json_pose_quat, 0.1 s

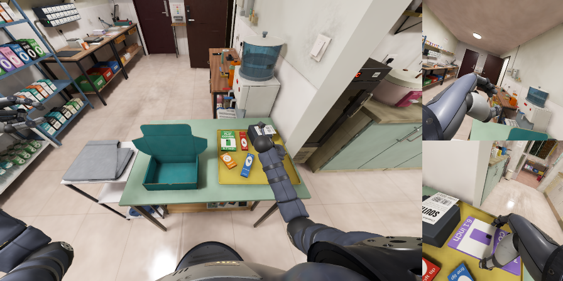R 529 -377 886, 33 -5 -94, -9 -100 2, 85, tips 15 -3 124, 24 97 125, 6 97 125, -10 41 57, -21 41 52. L 494 410 1256, 47 -83 -30, -82 -28 -50, 26, tips 15 -26 124, 24 -67 125, 6 -68 125, -10 -40 66, -21 -39 60. Base. Head -8 48. Camera 129 -10 1488, 66 -9 -74, -13 -99 0
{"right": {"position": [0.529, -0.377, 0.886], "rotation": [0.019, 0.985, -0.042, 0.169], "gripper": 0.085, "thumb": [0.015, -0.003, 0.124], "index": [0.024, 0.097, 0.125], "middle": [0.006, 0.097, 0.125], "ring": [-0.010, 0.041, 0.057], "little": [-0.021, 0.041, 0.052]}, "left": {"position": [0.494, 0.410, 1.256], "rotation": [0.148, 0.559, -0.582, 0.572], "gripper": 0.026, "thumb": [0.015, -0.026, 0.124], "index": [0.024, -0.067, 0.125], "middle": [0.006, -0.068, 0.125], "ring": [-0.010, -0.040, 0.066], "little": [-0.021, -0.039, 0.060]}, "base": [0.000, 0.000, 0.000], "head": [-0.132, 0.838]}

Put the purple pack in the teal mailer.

{"right": {"position": [0.522, -0.351, 0.922], "rotation": [0.008, 0.985, 0.025, 0.169], "gripper": 0.070, "thumb": [0.016, 0.012, 0.125], "index": [0.024, 0.088, 0.126], "middle": [0.006, 0.090, 0.125], "ring": [-0.010, 0.041, 0.056]}, "left": {"position": [0.533, 0.373, 1.254], "rotation": [0.157, 0.554, -0.629, 0.523], "middle": [0.007, -0.068, 0.125], "ring": [-0.011, -0.040, 0.066], "little": [-0.020, -0.039, 0.060]}, "head": [-0.131, 0.838]}
